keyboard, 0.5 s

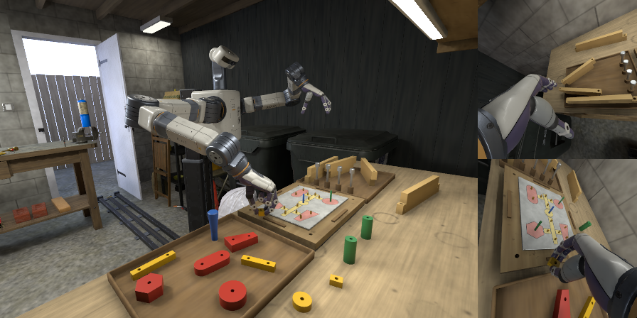R 54 321 644, 0 100 0, 99 0 15, 13, tips 15 34 124, 24 62 125, 6 61 125, -10 43 56, -22 42 51. L 373 70 1182, 0 100 0, -95 0 30, 96, tips 15 12 123, 21 -106 124, 4 -106 125, -13 -107 122, -28 -104 102. Base. Camera 384, -1 24 97, 100 4 0

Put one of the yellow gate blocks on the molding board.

R> d87 r8 w20 q28 x12
